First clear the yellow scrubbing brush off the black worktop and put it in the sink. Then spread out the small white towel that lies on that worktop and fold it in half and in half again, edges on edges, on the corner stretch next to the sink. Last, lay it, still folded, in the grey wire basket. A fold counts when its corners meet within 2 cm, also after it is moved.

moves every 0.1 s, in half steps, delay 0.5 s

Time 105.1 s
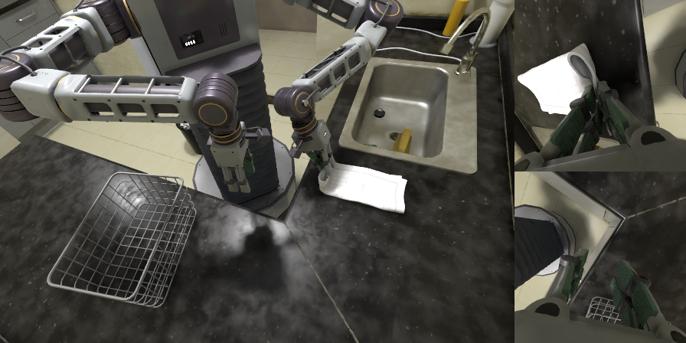C552 R470628342500600500483500402049e371559358 L528658369538591482418542538016e574598453

L488462508501502502500
L488452508501504502509
L496452505503514501500
L507458500507522500517e513474506
L518466495509530503500e516472513
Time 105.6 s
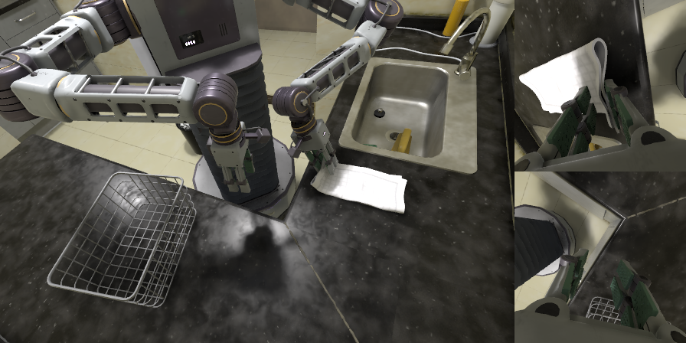C552 R470628342500600500483500402049e371559358 L527656369538591482418543538025e574597452

L526470493510536505508e518472520
L533476493510538505500e518474524
Re507494500 L539480491511538502503
L549488487511538502500
L557492485509538503500
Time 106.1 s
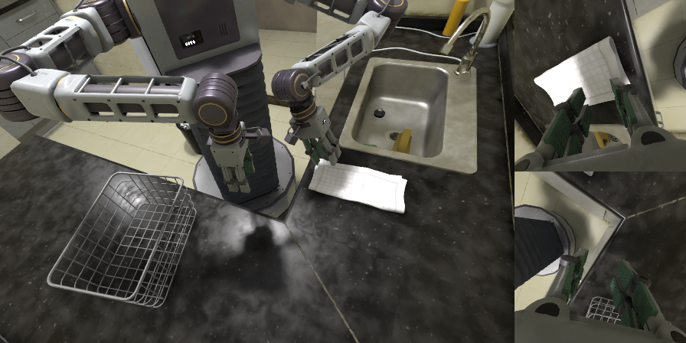C552 R470628342500600500483500402049e371559358 L528645369534592480424539552043e577592454

L561496487510538505500
R499498503500500500503 L562496486510538505504
R510500508500502500500 L561496484509538503500
R526504514500504500505 L561496484511538502500
R551512524500506500500 L561496484511538502500
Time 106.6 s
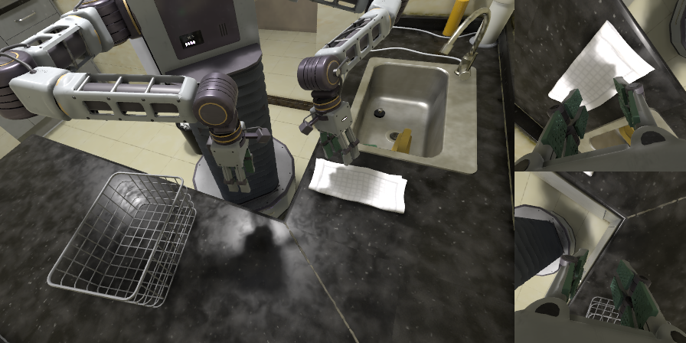C552 R470628342500600500483500402049e371557358 L539642366524595480446530578053e581586461

R572518534498508501500 L558496486509538503503
R587520541498510501503 L552498488509538503500
R592520543497510499505 L544500490509540503500
R592522545499510498500 L532502491511540502500
R591522548499512498500 L524504494511538502500
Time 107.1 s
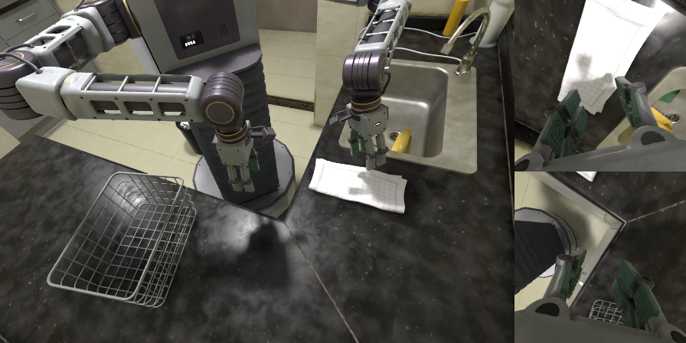C552 R476630345500600500480500402054e377558358 L556642361513598483475520595057e583583466

R590520551499512498500 L523504495509538503500
R588520555497510499500 L526504495509538503500
R586520559497510499500 L523504495509536503500
R585520557499510498500 L518504495509534503500e491494472
R580520553499510498500 L515502497508526502500e492496477
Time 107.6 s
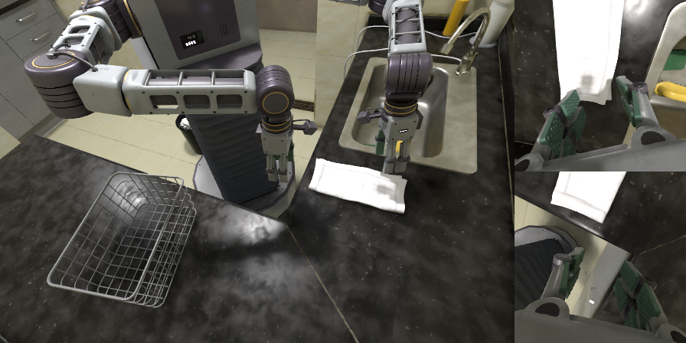C552 R500636356499600499471499404059e401562360 L567643358505599489508510599060e583583464

R572518548499508498500 L509500499506516501500
R554512539499506498500 L503498501503508501500
R535506525499504498500
R515500512 L498494501499500498500
L496496501
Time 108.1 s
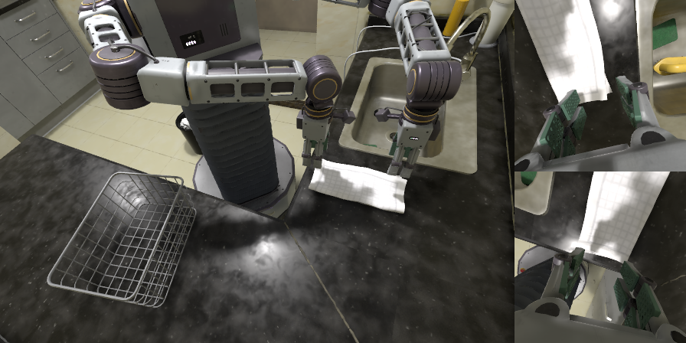C552 R523642370498600499462498407059e425567370 L573645357499600497538503593060e581582459

hold
hold
R497506499499500498496 L498506501500500500495
R496518498500502500485 L497518502500500500484
R495534496500502500500 L493534500
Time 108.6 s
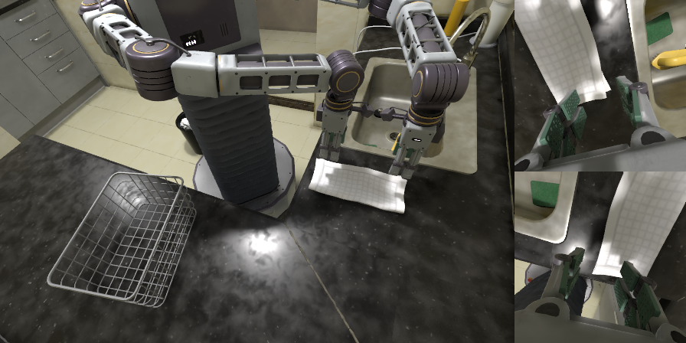C552 R532644375499600498459498409059e433569376 L574645357499600498541502591060e581582458

R494546494498502501493 L492546498498502501477
R494548494 L492548498
R495542496 L494542499
R496530498 L496530501
R496520501499500498500 L497520502
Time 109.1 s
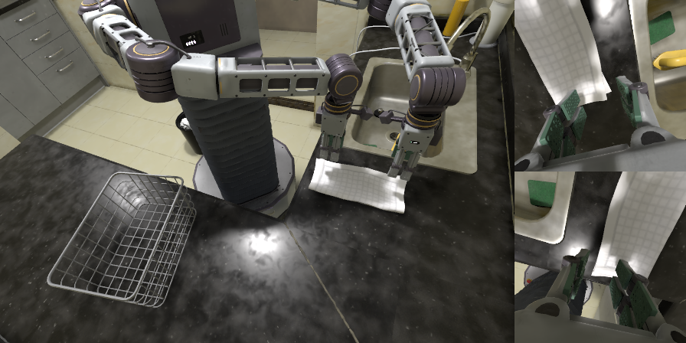C552 R532648375499600498458498409044e434571376 L573649357499600498541502591060e580584458

R496510501 L498510501
R497506502 L498506501
R497502499
hold
hold
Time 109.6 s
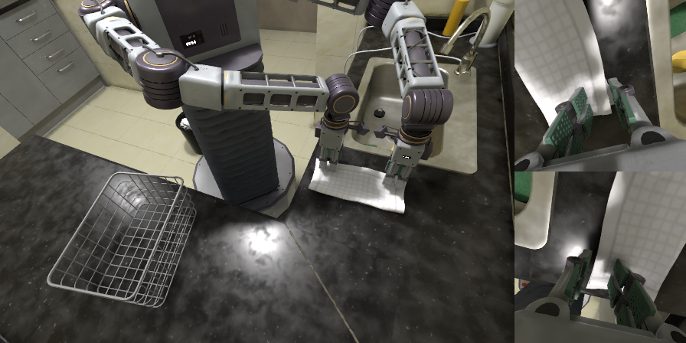C552 R532659373498600497458497409038e434576377 L572660356498600498542503591037e579587457

R496500498 L497498499
R495500496502500499490 L495498496500500500490
R493500493 L494498494
R492500491500500500482 L493498493499500498490
R494500494 L493498493501500497490
R494500494500500500490 L493498493500500500490
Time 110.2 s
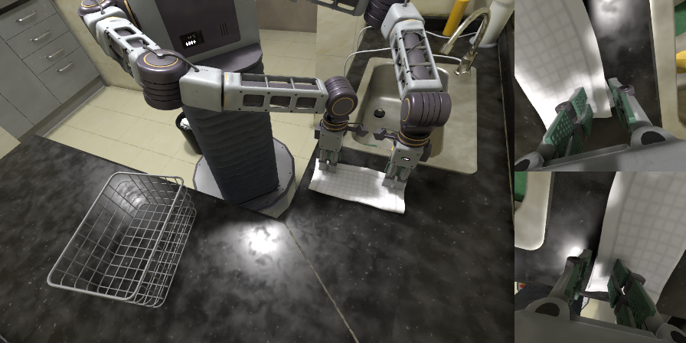C552 R531660373499600497458497409038e434577377 L572661356498600497542503591037e579588457

R493500493500500500490 L495498492500500500491
R493500493502500499494 L495498492500500500492
L495498496500500500495
R496498498 L497498499500500500495
R497494499 L497492499
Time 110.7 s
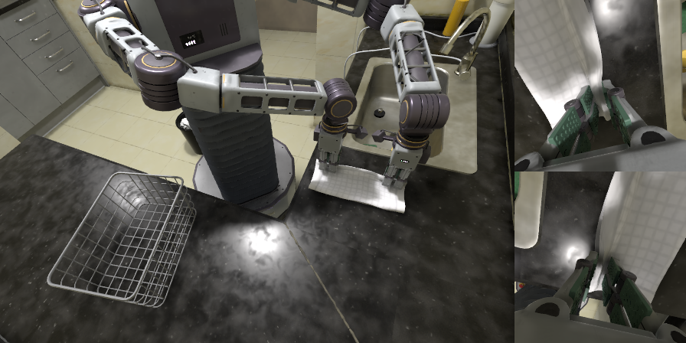C552 R530660371499600497458497409011e434577376 L571661354499600497542503591016e578588455

R496486498 L496484498
R493470497500500500490 L495470496
R493458493 L493458493e498482487
R492452491 L492450491
R493454493 L493452493
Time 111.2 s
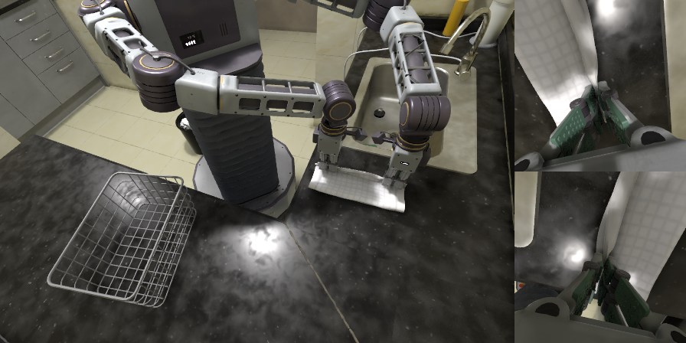C552 R530659370499600498458497409005e433577376 L571661353498600497542503591006e578588454

R494464494 L495464496
R495476496 L498476497
R497488499 L497486499
L497492499
R497496502
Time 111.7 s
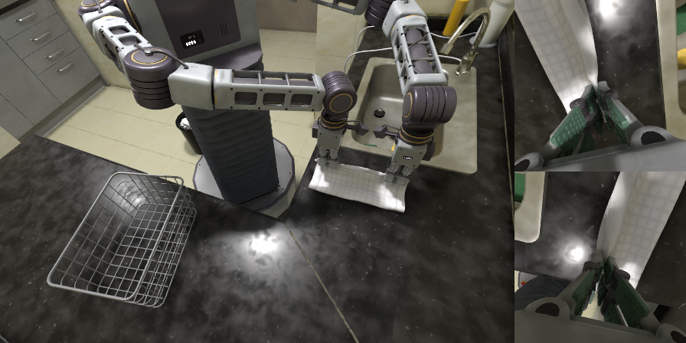C552 R529650368499600498458498409004e431572374 L570651351498600497542503591006e578584453

hold
hold
R498506504503500498500 L498506504505500497500
R499516506511500495500 L499516506511500495500
R500532507518500491500 L500532507518500491500
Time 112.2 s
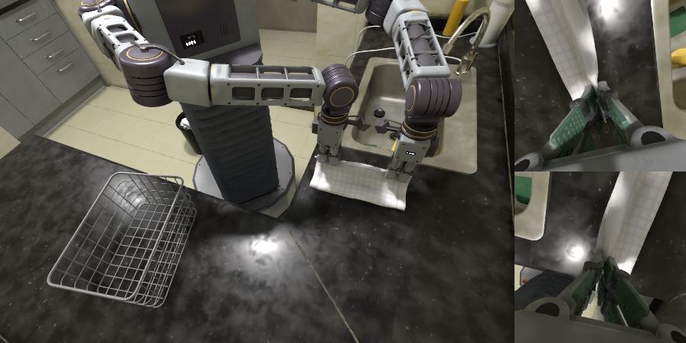C552 R529648367499600498458497409004e430570373 L569649350498600497542503591006e578584452

R500540507522500490500 L503540508521500489500
R501540509518498491500 L501540509520500490500
R500530507513498494500 L500530507513500494500
R499516506 L499516506
R498508504 L499508506
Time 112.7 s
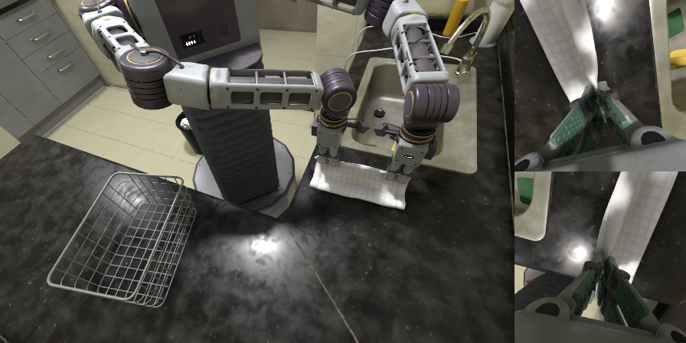C552 R529651368502600504458505410004e429574373 L570653351501600504542495591006e576585448

R499500506 L499502506
R501498509499502498520 L501498509500500500518
R502496511 L502496511
R502496511 L503494512
R501496509 L501496509
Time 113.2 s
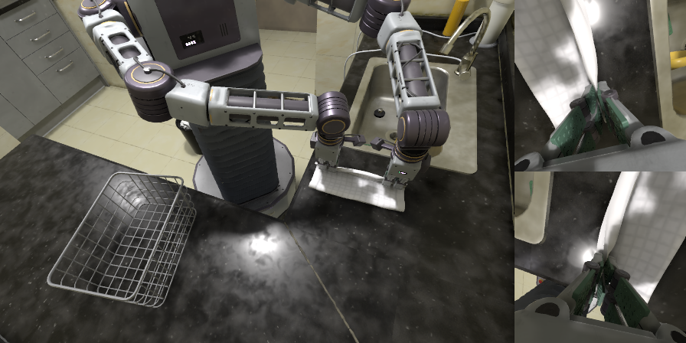C552 R530659369506599514459515410004e428580373 L570660352506599514541485590005e572587444

hold
hold
hold
R497496502503500498500 L498496501503500498500
R497496499508500497500 L497496499507500496500
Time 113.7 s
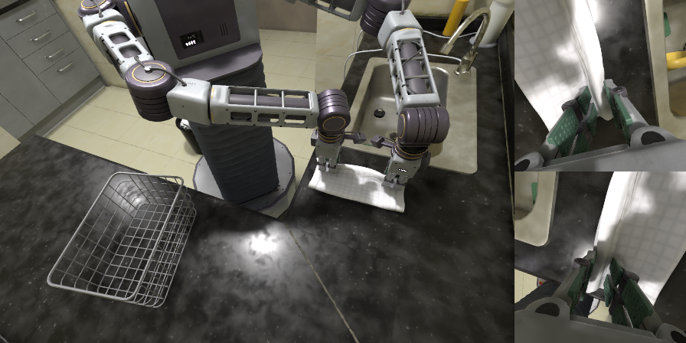C552 R531659371507599514458515411025e428580373 L571660354506599514541485590024e574587446

R496496498511500495500 L496494498511500495500
R495496496514500493500 L496494498514500493500
R496496498518500491500 L496494498518500491500
R496494498518500491500 L496492498518500491500
R494494499513500494500 L497494499513500494500
R496496501509500496500 L497494502507500496500
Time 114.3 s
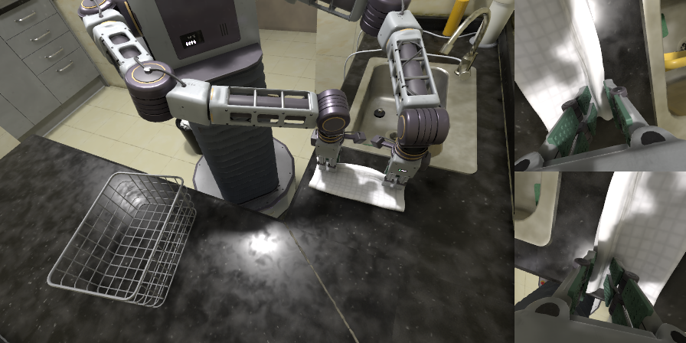C552 R531659371508598517458519411024e427581373 L571660354508598517541481589023e572587443

L497496502503500498500
hold
R498496501
hold
hold
